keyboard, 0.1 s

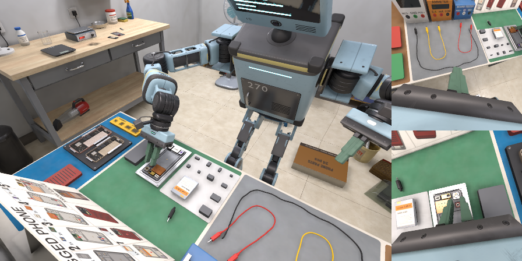R -159 557 509, -29 86 -41, -82 0 58, 16. L 378 410 381, -55 77 -32, -50 1 87, 0. Base. Camera 1452, 0 64 77, 100 0 0

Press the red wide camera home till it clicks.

R> x16
